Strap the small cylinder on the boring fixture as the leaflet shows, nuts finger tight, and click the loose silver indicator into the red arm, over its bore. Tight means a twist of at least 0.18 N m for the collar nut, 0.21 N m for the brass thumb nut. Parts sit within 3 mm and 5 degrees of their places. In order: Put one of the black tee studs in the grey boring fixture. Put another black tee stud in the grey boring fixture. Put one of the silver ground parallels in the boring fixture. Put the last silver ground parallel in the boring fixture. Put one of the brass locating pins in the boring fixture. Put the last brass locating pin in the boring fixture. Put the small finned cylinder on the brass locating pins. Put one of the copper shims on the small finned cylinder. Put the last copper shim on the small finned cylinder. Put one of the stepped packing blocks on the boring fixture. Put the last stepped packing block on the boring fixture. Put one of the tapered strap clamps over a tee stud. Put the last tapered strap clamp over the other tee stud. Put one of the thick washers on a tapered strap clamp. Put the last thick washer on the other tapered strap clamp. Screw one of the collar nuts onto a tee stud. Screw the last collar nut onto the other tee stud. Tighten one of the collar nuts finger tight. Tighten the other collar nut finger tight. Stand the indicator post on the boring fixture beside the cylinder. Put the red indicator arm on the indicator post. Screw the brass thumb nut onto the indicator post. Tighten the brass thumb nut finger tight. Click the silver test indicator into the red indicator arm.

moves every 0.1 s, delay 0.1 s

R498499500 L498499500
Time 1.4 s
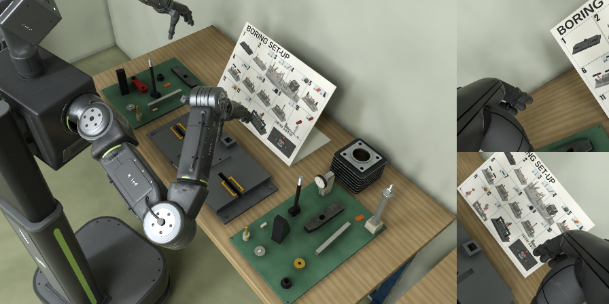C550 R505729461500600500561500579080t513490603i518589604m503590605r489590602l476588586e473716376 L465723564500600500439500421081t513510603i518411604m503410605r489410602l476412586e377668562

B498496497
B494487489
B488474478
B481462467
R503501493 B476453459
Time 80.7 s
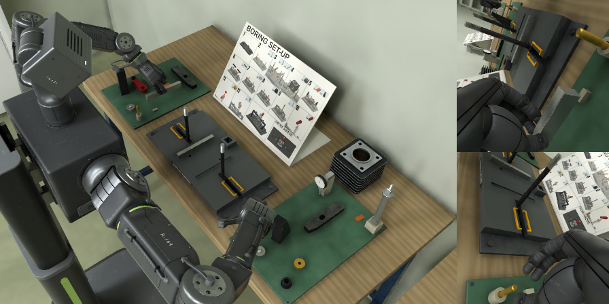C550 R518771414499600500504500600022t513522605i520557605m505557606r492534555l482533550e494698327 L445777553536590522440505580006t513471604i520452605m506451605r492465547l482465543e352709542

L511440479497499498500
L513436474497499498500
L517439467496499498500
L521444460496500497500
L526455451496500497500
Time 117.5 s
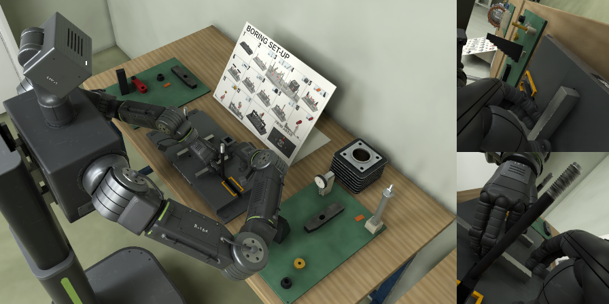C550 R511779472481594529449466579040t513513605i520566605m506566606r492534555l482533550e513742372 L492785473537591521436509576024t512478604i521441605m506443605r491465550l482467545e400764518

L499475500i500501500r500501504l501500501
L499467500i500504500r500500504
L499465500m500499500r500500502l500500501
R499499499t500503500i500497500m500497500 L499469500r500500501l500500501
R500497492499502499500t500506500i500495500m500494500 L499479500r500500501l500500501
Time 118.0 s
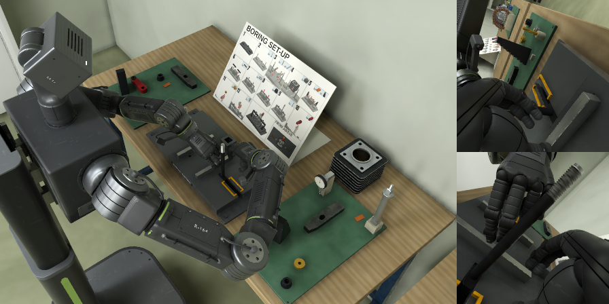C550 R511779472481594529449466579040t513513605i520566605m506566606r492534555l482533550e513742372 L492775473537591521436509576025t513480604i520442605m505442605r491466555l482467547e403761520

R501495482497505498500i500495500 Ll500500501
R502490465495511497500t500505500i500495500m500494500 Ll500500501
R503487449492515496500t500504500i500495500m500496500 Ll500500501
R504483437490519496500t500503499i500498500m500498499
R505482431489521496500t501512497i499494499m500494498r500500498l500500498 Ll501500501
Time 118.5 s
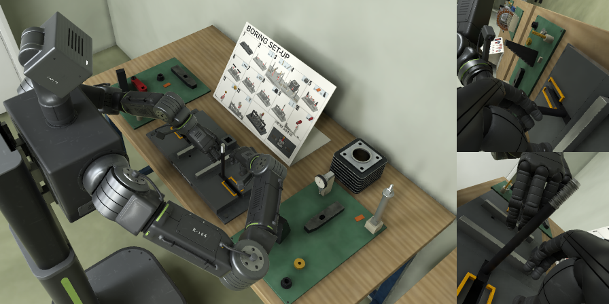C550 R512777461487596525458472586025t513520605i520558605m505558606r492534555l482533550e511734357 L492771473537591521436509576025t513480604i520442605m505442605r492466556l482467549e405760520

R505481429488522496500t500502500i500499500m500498500r499500500l500500499
R505481428488522497500t501508498i500495499m500495499r500500499l500500499
R505481428487521497500t499495502i501502501m500502501r500500501l500500501
R506481428487521498500
R505486432488520499500
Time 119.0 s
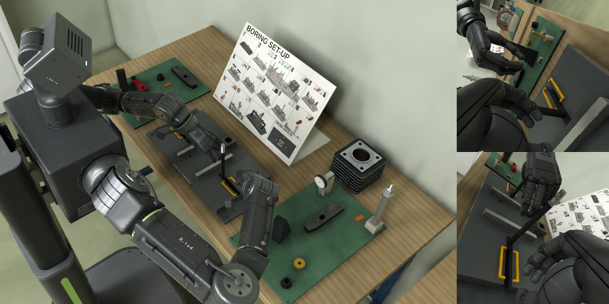C550 R515770434498599512484488598016t513526604i520555605m505554605r492534555l482533550e502711334 L492771473537591521436509576025t513480604i520442605m505442605r492466556l482467549e405760520

R505492438489519500500t500498500i500501500
R503504455492514500500
R502512473
R500513488497504500500
hold
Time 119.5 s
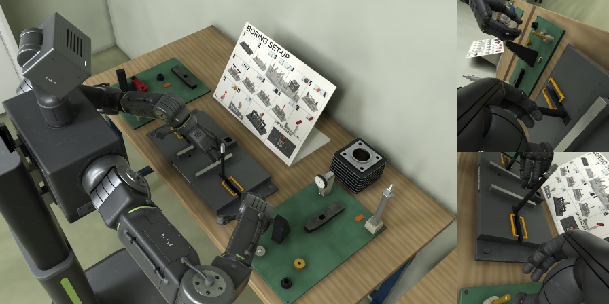C550 R517770414500600501504499600022t513522604i520557606m506556605r492534555l482533550e494697327 L492771473537591521436509576025t513480604i520442605m505442605r492466556l482467549e405760520

hold
hold
hold
R499499500
L499498501500499500500
L497492503500498501500e504493506
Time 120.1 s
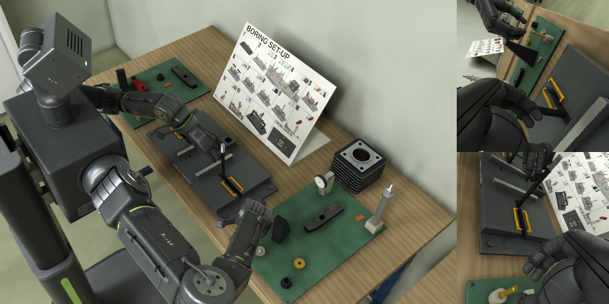C550 R517771414500600500504500600022t513522604i520557606m506556605r492534555l482533550e494697327 L492771473537591521436509576025t513480604i520442605m505442605r492466556l482467549e405760520

L495483506499495502500m500501500e507484514
L492467512498491503500e511468526
L489453519497486505500e514452536
L484443527496482506500m500499500e511438542
L479441534495480507500m500499500e501430545
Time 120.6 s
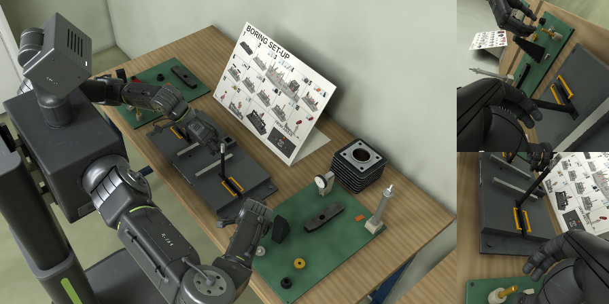C550 R517771414500600500504500600022t513522604i520557606m506556605r492534555l482533550e494697327 L490761476531592522428508569025t513480604i520442605m505443605r492466556l482467549e408748530

L474445542494478507500e487425544
L470452549494478507500e471426541
L466461555493478506500e453430536
L464468560493478506500e441435529
L463473563493479505500e434442520
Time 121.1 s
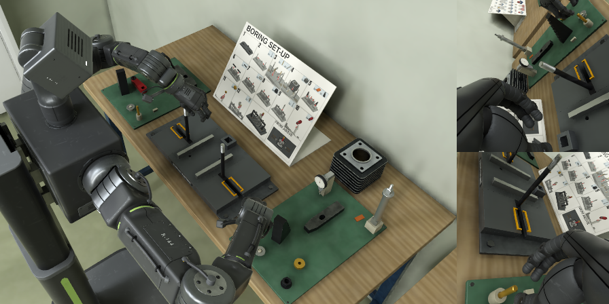C550 R517771414500600500504500600022t513522604i520557606m506556605r492534555l482533550e494697327 L479743493517596522411505546025t513480604i520442605m505442605r492466556l482467549e397721545

L462476564492479505500e430454512
L461478564492479504500e431468504
L461479564492479504500e437481498
L461479563492479503500e440486494
L462479563492479503500
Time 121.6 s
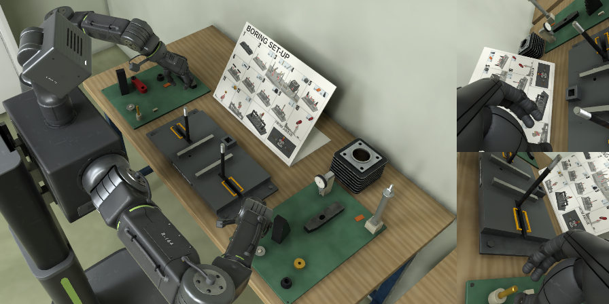C550 R517771414500600500504500600022t513522604i520557606m506556605r492534555l482533550e494697327 L464734517506599515402503519025t513480604i520442605m505442605r492466556l482467549e371708547

L462479564492479503500
L461479564492479503500
L462480563493480502500
L463481559493481501500
L469484549494484501500
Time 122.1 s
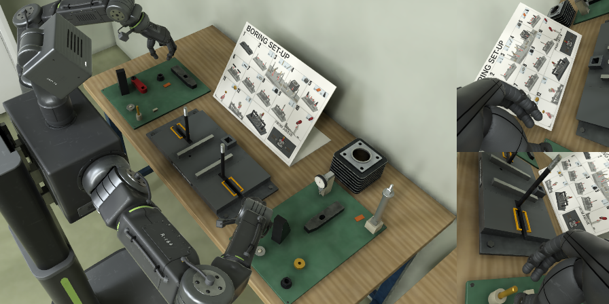C550 R517771414500600500504500600022t513522604i520557606m506556605r492534555l482533550e494697327 L450727542500600505400501491025t513480604i520442605m505442605r492466556l482467549e354705543

L477488536496488501500
L486493522498492501500
L493496510
L497498503500498500500
L498499500
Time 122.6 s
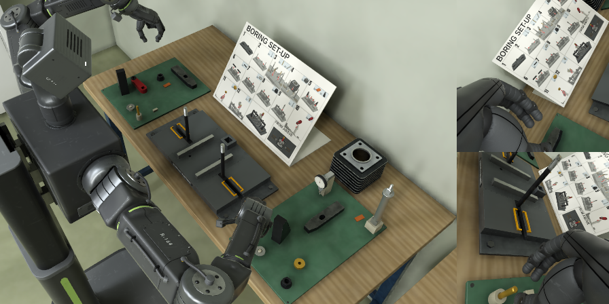C550 R517771414500600500504500600022t513522604i520557606m506556605r492534555l482533550e494697327 L442723553499600500402499478025t513480604i520442605m505442605r492466556l482467549e350704541

hold
hold
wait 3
L500499499
hold
hold
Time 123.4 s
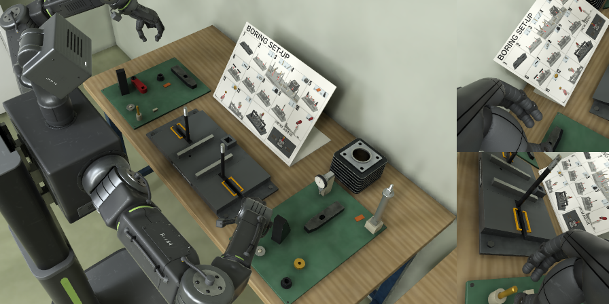C550 R517771414500600500504500600022t513522604i520557606m506556605r492534555l482533550e494697327 L442723553499600500403499478025t513480604i520442605m505442605r492466556l482467549e350704541

hold
R499506499 L496506496500503500500t500498500i500501500m500502500
R499512500 L493514492500507500500t500496499r500500499
R499519500500499501500 L488528486500514500500t500498500r500500499
R499522500t500503500i500496500m500497500 L483539481500519500500t500497499m500501499
R499522499t500505500i500494500m500495500 L480547477500523500500t500501500m499500500r500500501
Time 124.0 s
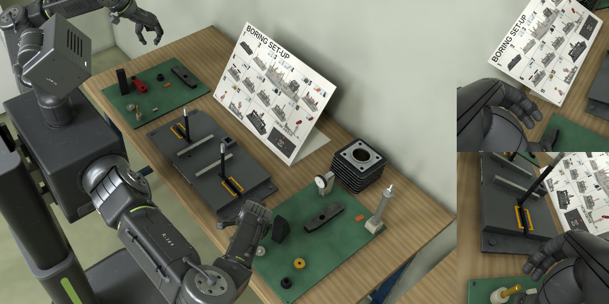C550 R517775414500600500504500600022t513522604i520557606m506556605r492534555l482533550e495700328 L441728551499600500401499486021t513477604i520443605m505443605r492466555l482467549e346704539

R499519499t500505500i500494500m500495500 L478551475500525500500m500499500
R499513499t500504500i500494500m500495500 L477552474500525500500m500500501
Rt500504500i500495500m500495500 L477553474499526500500
R499503500t500504500 L477553474499525500500
Rt500501500m500499500 L477553475499525500500r500500499
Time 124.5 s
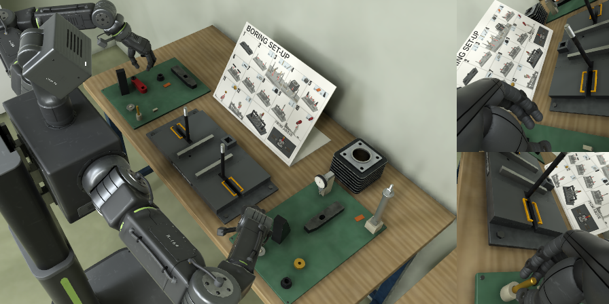C550 R517781414499600500504500600007t513529604i520548606m506549605r492534555l482533550e496702329 L433748541499600501402499519022t513478604i520443605m505443606r492466556l482467550e337703533

Rt500505499i499497499m500497499r500500499l501500499 L479552477500523500500
Rt500502500i500500499m500499500r500500501l501500500 L482549481500519500500
Rt500503499i500499499m500498499r500501500 L488542486500513500500
Rt500505498i499497499m500497498r500501498l500500498 L493533492500508500500
Rt500504499i499497500m500498499r500500497 L497521496
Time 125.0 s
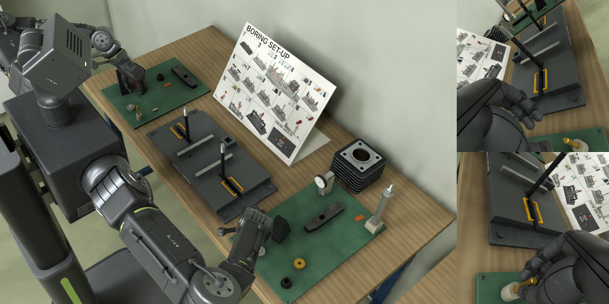C550 R517781414499600500504500600002t513531604i520546605m506547605r492534555l483533550e496703329 L426767534499600500410499544022t513478604i520443605m505444606r492466555l482467550e337704533

Rt500502499 L498511498
Rr500500498l500500498
R499499499t500503499m499498499
R499495499l500501499
R500490499
